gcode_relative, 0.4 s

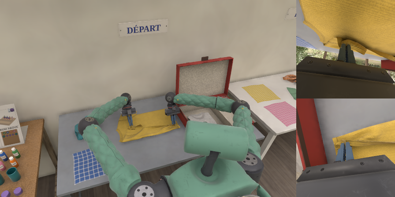R 750 -221 39, -47 0 -88, 0 100 0, 4. L 831 110 46, -68 0 -73, 0 -100 0, 4. Base. Camera -269 357 1192, 74 -26 -62, -32 -95 1

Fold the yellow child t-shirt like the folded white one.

T1 G91 G1 X0.5 Y0.4 Z-3.0 A-0.3 B1.5 C0.0 S5.8
T2 G91 G1 X1.1 Y0.4 Z-6.9 A0.0 B1.7 C0.1 S5.8
